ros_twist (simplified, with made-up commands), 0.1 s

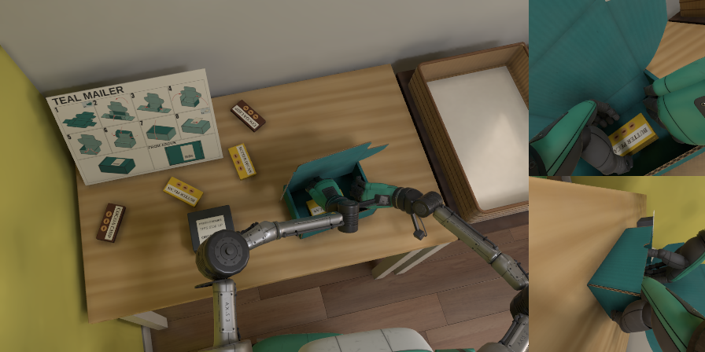R 599 -147 833, 69 8 -71, -18 98 -7, 4, tips 14 44 123, 21 62 123, 4 63 124, -12 63 121, -27 63 110. L 556 -28 857, 1 0 -100, -95 -30 -1, 67, tips 15 -5 124, 21 -88 126, 4 -88 125, -13 -89 122, -27 -94 107. Base. Camera 134 163 2121, 37 -1 -93, -3 -100 0

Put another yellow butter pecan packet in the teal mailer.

right_twist: {linear: {x: 0.000, y: 0.000, z: 0.000}, angular: {x: 0.00, y: 0.00, z: 0.00}}
right_gripper: {position: 0.000}
right_thumb: {thumb_x: 0.000, thumb_y: 0.000, thumb_z: 0.000}
right_index: {index_x: 0.000, index_y: 0.000, index_z: 0.000}
right_middle: {middle_x: 0.000, middle_y: 0.000, middle_z: 0.000}
right_ring: {ring_x: 0.000, ring_y: 0.000, ring_z: 0.000}
right_little: {little_x: 0.000, little_y: 0.000, little_z: 0.000}
left_twist: {linear: {x: -0.125, y: 0.076, z: 0.151}, angular: {x: -0.01, y: 0.02, z: -0.13}}
left_gripper: {position: 0.069}
left_thumb: {thumb_x: 0.000, thumb_y: 0.000, thumb_z: 0.000}
left_index: {index_x: 0.000, index_y: 0.000, index_z: 0.000}
left_middle: {middle_x: 0.000, middle_y: 0.000, middle_z: 0.000}
left_ring: {ring_x: 0.000, ring_y: 0.000, ring_z: 0.000}
left_little: {little_x: 0.003, little_y: 0.016, little_z: 0.008}
cmd_vel: {linear: {x: 0.000, y: 0.000}, angular: {z: 0.00}}
